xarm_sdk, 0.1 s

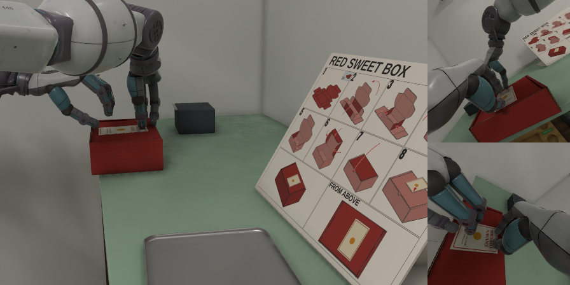R 729 174 93, 1 1 -100, 32 95 1, 15, tips 25 42 152, 29 75 154, 6 79 154. L 623 175 110, 64 -4 -77, -77 5 -64, 22, tips 22 -37 153, 30 -79 154, 6 -79 155. Base. Camera 616 -917 318, 25 94 -25, 97 -25 0
right.set_servo_cartesian([729.0, 174.0, 92.7, 179.4, 0.2, 161.0])
right.set_gripper_position(105)
right.move_thumb(24.6, 42.2, 152.0)
right.move_index(29.4, 75.4, 153.6)
right.move_middle(5.9, 79.0, 154.0)
left.set_servo_cartesian([623.0, 174.9, 110.0, -140.2, 0.1, -93.4])
left.set_gripper_position(156)
left.move_thumb(21.7, -37.0, 153.2)
left.move_index(30.2, -79.2, 154.2)
left.move_middle(5.9, -79.3, 154.6)
base.move(0.0, 0.0, 0.0)

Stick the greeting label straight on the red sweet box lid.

right.set_servo_cartesian([729.5, 171.4, 100.8, 179.9, 0.3, 161.1])
right.set_gripper_position(192)
right.move_thumb(21.3, 34.0, 153.1)
right.move_index(29.5, 82.1, 154.7)
right.move_middle(6.0, 82.1, 154.1)
left.set_servo_cartesian([594.3, 175.5, 108.1, -140.3, 0.0, -93.4])
left.set_gripper_position(90)
left.move_thumb(21.7, -41.4, 153.2)
left.move_index(30.2, -75.1, 154.8)
left.move_middle(5.9, -74.0, 154.6)
